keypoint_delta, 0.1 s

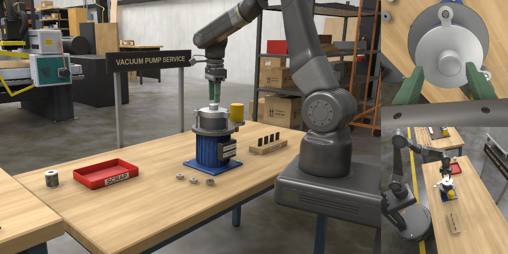R 94 232 1351, 0 100 -1, -25 1 97, 56. Base. Camera 514, 0 25 97, 100 0 0

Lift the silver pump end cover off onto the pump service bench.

R501518507501500501500500500 B500500500
